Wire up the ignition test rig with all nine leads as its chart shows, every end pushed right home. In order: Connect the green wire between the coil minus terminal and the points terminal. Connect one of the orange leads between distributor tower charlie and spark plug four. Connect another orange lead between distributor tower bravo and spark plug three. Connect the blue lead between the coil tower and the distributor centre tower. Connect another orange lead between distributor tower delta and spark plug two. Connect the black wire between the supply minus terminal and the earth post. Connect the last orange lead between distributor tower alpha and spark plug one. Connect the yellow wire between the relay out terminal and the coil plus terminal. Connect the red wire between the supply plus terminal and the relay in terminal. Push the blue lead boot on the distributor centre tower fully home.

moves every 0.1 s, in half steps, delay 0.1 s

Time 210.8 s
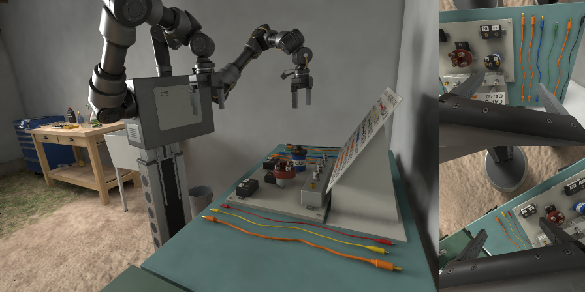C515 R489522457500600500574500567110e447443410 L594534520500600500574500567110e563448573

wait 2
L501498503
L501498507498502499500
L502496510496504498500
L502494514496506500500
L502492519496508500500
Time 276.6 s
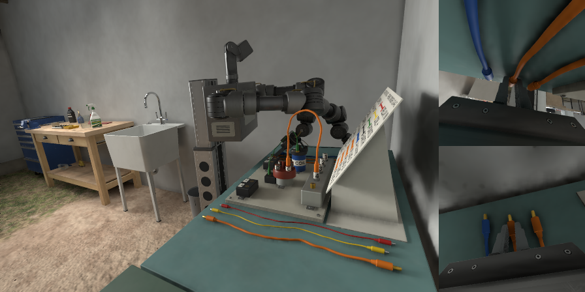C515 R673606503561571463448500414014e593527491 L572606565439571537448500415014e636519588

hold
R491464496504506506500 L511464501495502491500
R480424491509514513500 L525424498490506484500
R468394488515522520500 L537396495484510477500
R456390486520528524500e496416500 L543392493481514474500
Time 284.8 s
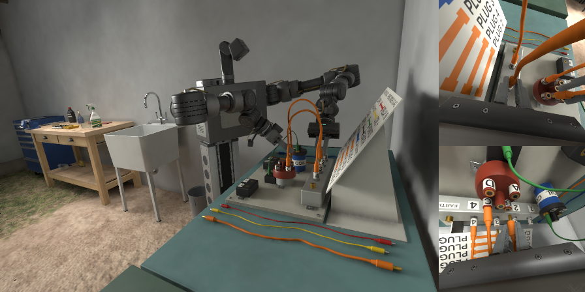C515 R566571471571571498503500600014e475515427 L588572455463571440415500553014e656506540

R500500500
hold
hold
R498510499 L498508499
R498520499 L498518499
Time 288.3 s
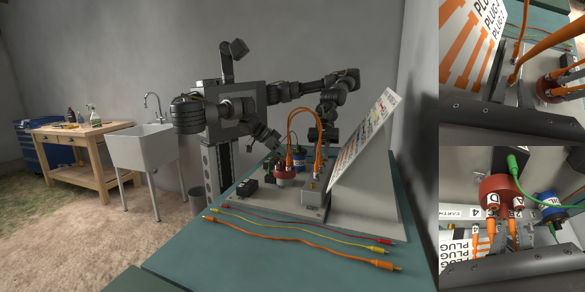C515 R563576471571571498503500600022e473520427 L589576457463571440415500552022e657509542

R466424502e467414505 L528424546
R470410497e462402511 L526410540
R475400493500496504500 L520398529503498497500
R475390487500494509500 L512388521509496495500
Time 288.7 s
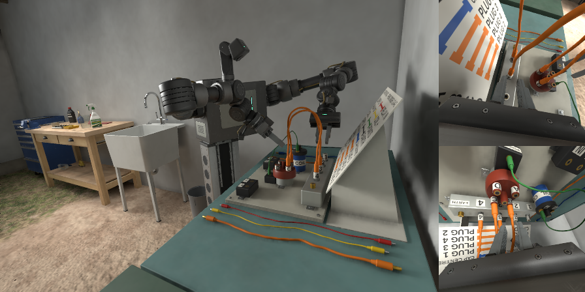C515 R556561471571571498503501600022e466504427 L594561466463570439415500552022e660500554

R472386474500490513500 L506384511512496492500e473410516
R466390463501484518500 L505388509517494492500e464406508
R457400450498478523500 L507398510520492489500e454406499
R449414439496474529500 L508414510526488487500
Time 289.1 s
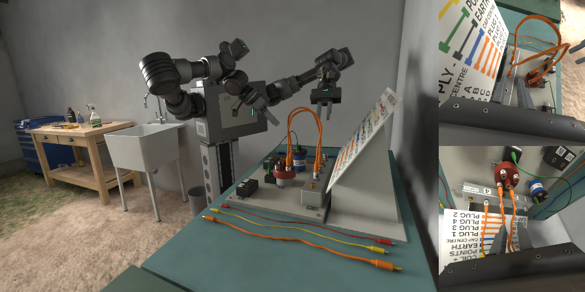C515 R550538466564577502496501600022e454487432 L596538470468576444413500550022e656483559

R439432426494470532500 L511432514529486485500
R432448418493466534500e482438536 L512446517532484484500
R432464418493466534500e489420548 L511460518531486485500
R437472425491470529500e502412558 L510470518527486488500
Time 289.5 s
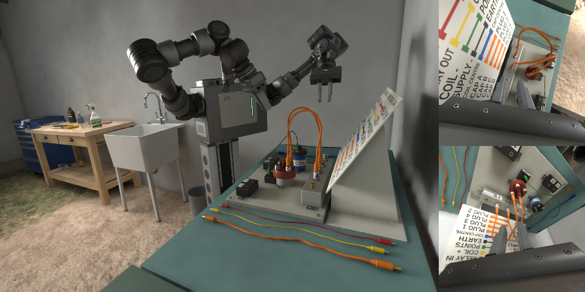C515 R538524452545589511475501597022e446476438 L599523473480588457409500542022e645466556

R455480444492478523500e510428551 L507480514519490491500
R471488463495484515500e513448539 L505486509512494492500
R486496478 L503494503506496496500
R494500489498498504500
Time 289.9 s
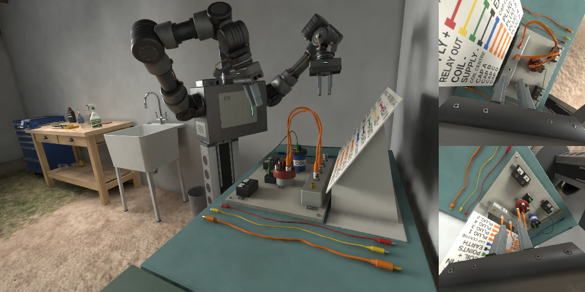C515 R529519441528595513458500591022e447461448 L600519476489594469406500535022e637458553

hold
hold
hold
B500500503
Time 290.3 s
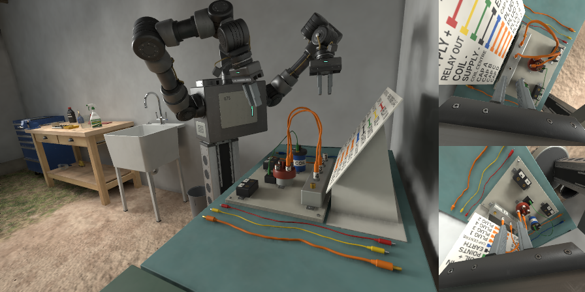C515 R528519439527595513458500591022e448460449 L600518476489595470406500534022e636458553

B500500511
B500500524
R504500502 L503500503 B500500537
B500500549
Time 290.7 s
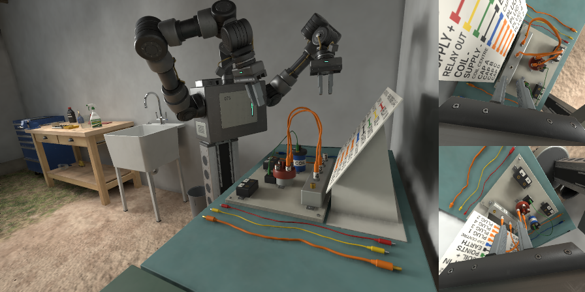C515 R531519440527595514455500589022e452460447 L602518479491595470405500531022e637458557

L505500504 B500500558
R503500503 B500500565
B500500571
L499500502 B500500576
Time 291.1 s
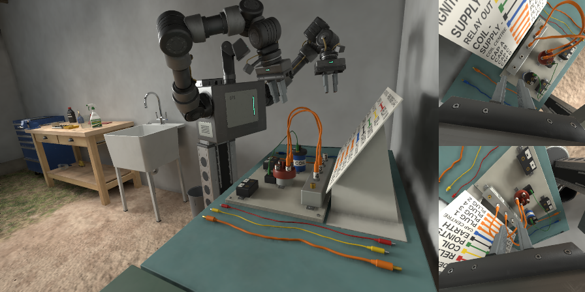C515 R553519446524595518441500581022e472460439 L616519496495595469401500515022e636458579

L501500503 B500500577
B500500576
B500500575
B500500571
